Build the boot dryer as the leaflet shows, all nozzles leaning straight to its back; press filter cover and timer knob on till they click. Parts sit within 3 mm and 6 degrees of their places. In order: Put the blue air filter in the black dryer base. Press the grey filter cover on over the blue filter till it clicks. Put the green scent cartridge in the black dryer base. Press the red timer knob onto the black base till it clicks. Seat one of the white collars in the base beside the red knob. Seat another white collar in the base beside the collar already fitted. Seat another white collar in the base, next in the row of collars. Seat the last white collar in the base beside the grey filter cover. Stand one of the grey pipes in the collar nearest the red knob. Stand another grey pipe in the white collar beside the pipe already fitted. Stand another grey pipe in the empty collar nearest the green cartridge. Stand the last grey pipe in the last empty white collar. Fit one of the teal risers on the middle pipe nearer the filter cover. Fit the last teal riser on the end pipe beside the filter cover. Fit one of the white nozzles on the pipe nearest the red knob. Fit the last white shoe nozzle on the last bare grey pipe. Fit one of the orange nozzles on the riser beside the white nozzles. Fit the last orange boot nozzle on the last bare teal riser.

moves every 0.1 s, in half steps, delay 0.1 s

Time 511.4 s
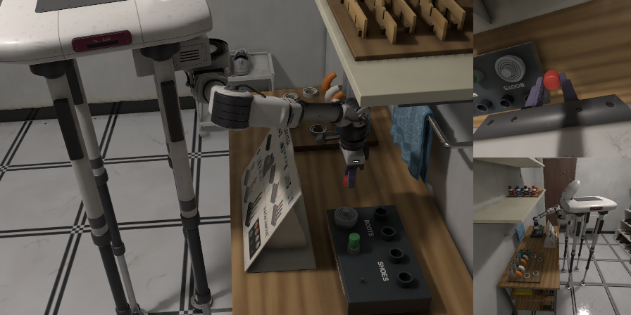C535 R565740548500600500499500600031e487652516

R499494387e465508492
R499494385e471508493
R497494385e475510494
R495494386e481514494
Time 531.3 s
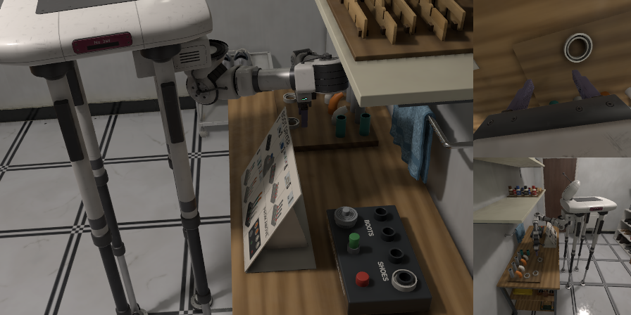C535 R542750657502600499500501600077e551663570

R461524573e524526583
R473528545e514524556
R487528522
R496518507
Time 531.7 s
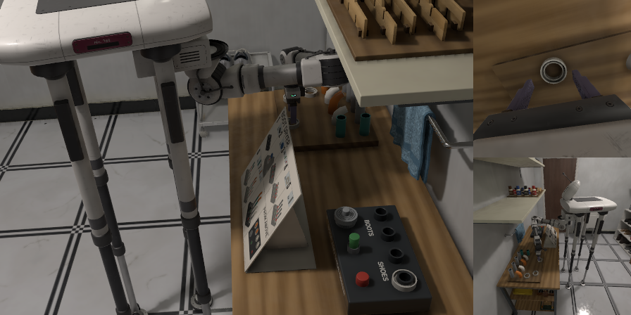C535 R535755670501600499499501600077e557668587

hold
R500500500
hold
R500502500
R500516500
R500528500
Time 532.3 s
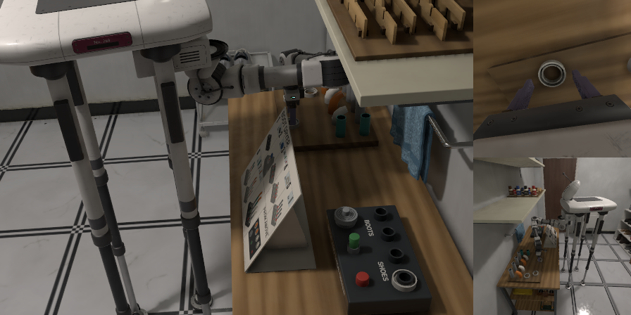C535 R535757671501600499499501600077e557669589

R500532500
R500526500500500500471
R500516500
hold
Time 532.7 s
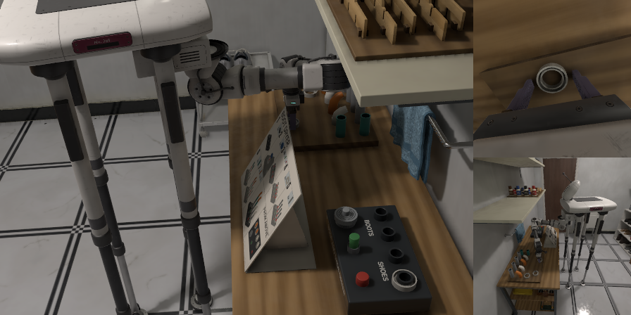C535 R535763671501600499499501600077e557673589

R500502500
hold
hold
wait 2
R501484496
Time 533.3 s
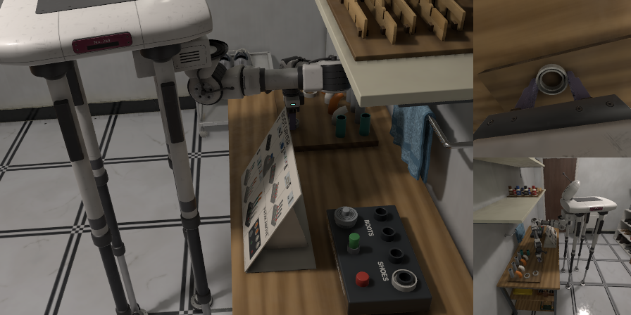C535 R535763671501600499499501600056e557674590

R504468491e496474481
R518460467e491464459
R532464440e482464424
R542472415e472468404
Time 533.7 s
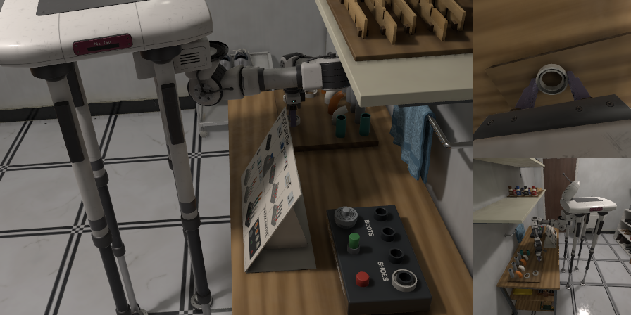C535 R536758668501600499499501600056e556670585

R547482402e463476393
R550484396500500500500e453472389
R548490394e447478398
R545492393e442480403
